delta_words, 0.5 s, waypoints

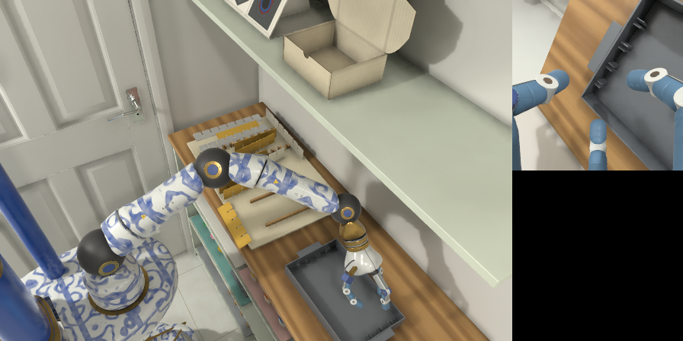R 283 1005 523, 32 79 -52, -39 61 69, 60, tips 0 -38 146, 33 19 146, -33 20 147. Base. Camera 1126, -1 72 70, 100 1 0

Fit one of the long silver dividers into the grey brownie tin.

R right 0 tipaway 0 open 1t500500501i500501500m500500500 B579581500
